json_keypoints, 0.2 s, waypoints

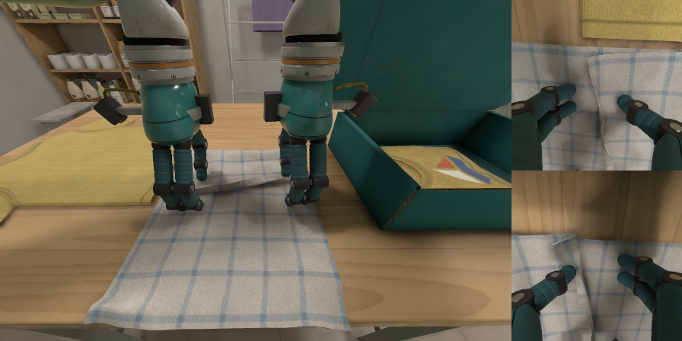R 388 -57 23, -7 -1 -100, -99 -12 7, 48, tips 0 -33 146, 12 32 147, -12 32 147. L 380 93 21, -7 0 -100, 100 -1 -7, 48, tips 0 33 145, 12 -32 147, -12 -32 147. Base. Head 0 40. Camera 193 0 210, 77 0 -64, 0 -100 0
{"right": {"points": [396.2, -55.8, 142.6, 421.9, -53.2, 20.5, 354.5, -61.3, 25.2], "thumb": [0.0, -33.0, 145.6], "index": [11.5, 32.1, 146.7], "middle": [-11.5, 32.2, 146.8]}, "left": {"points": [388.8, 93.0, 140.6, 413.7, 93.0, 18.4, 346.2, 93.4, 23.4], "thumb": [0.0, 33.0, 145.3], "index": [11.5, -31.8, 146.8], "middle": [-11.5, -31.7, 146.8]}, "base": [0.0, 0.0, 0.000], "head": [0.000, 0.698]}

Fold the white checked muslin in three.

{"right": {"points": [390.7, -61.0, 142.5, 415.3, -57.4, 20.2, 347.8, -68.3, 25.5], "thumb": [0.0, -32.9, 145.6], "index": [11.5, 32.2, 146.7], "middle": [-11.5, 32.9, 146.8]}, "left": {"points": [382.9, 93.9, 139.9, 406.7, 93.9, 17.5, 339.1, 94.2, 23.2], "index": [11.5, -32.0, 146.8], "middle": [-11.5, -31.8, 146.8]}}
